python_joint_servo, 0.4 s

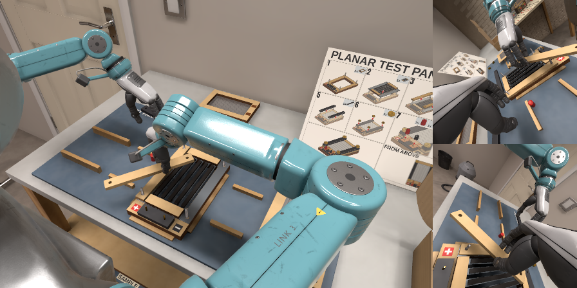R joints 96 25 -87 113 65 -63 39, 446 30 103, 0 -1 -100, 58 81 -1, 20, tips 16 30 124, 21 65 125, 4 64 125. L joints 89 41 -74 83 106 -70 -43, 552 155 112, 0 0 -100, -17 99 0, 33, tips 15 -23 124, 21 -71 125, 4 -71 125. Torso joints 267. Base. Camera 64 -313 614, 66 35 -67, 47 -88 0
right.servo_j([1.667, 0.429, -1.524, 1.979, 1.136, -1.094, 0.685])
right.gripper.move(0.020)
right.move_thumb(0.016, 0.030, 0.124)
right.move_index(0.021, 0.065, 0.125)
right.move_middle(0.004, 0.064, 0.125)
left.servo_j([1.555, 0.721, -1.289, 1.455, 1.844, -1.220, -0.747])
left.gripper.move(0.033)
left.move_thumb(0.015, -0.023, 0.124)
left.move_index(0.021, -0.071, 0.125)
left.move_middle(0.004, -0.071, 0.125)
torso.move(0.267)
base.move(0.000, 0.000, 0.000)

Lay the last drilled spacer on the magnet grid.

right.servo_j([1.612, 0.573, -1.430, 1.646, 1.746, -1.068, -0.461])
right.gripper.move(0.005)
right.move_thumb(0.018, 0.045, 0.120)
right.move_index(0.020, 0.056, 0.123)
right.move_middle(0.004, 0.059, 0.123)
left.servo_j([1.555, 0.720, -1.289, 1.454, 1.844, -1.221, -0.747])
